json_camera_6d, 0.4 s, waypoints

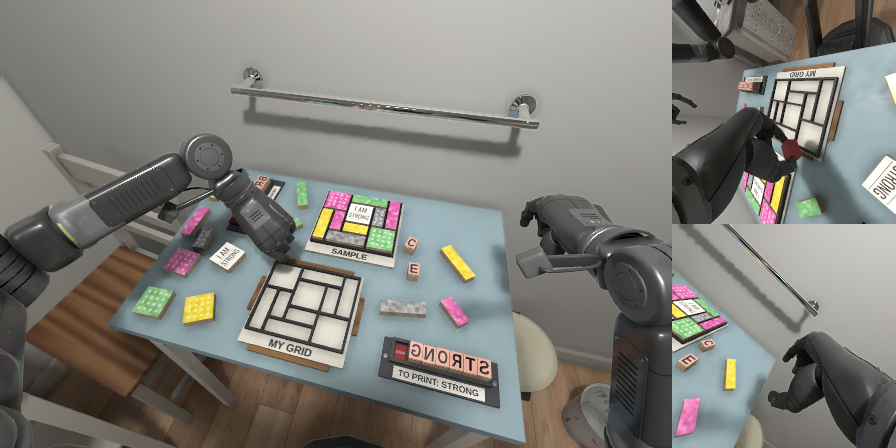R 301 26 501, 8 38 92, 7 -93 37, 34, tips 14 13 124, 15 80 125, 7 44 74, -10 40 66, -21 39 60. L -114 47 631, 16 37 91, -64 -67 38, 14, tips 15 -27 124, 16 -66 126, 7 -45 63, -10 -43 56, -22 -42 51. Base. Camera 588, -2 -66 -75
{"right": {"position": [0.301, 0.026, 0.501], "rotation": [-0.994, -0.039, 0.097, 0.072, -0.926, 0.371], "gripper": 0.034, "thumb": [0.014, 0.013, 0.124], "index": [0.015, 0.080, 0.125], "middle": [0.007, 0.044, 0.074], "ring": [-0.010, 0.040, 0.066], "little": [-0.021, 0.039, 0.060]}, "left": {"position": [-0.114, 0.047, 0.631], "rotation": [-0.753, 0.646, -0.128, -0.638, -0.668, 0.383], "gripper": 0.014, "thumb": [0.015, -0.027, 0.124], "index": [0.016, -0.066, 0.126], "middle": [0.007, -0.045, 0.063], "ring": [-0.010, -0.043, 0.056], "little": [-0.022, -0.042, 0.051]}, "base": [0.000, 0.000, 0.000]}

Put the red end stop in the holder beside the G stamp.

{"right": {"position": [0.302, 0.026, 0.501], "rotation": [-0.995, -0.040, 0.096, 0.073, -0.926, 0.371], "gripper": 0.033, "thumb": [0.014, 0.013, 0.124], "index": [0.015, 0.080, 0.125], "middle": [0.007, 0.044, 0.074], "ring": [-0.010, 0.040, 0.066], "little": [-0.021, 0.039, 0.060]}, "left": {"position": [0.013, 0.122, 0.562], "rotation": [-0.929, 0.328, 0.169, -0.201, -0.835, 0.512], "gripper": 0.000, "thumb": [0.017, -0.044, 0.119], "index": [0.017, -0.049, 0.121], "middle": [0.007, -0.045, 0.063], "ring": [-0.010, -0.043, 0.056], "little": [-0.021, -0.041, 0.051]}, "base": [0.000, 0.000, 0.000]}
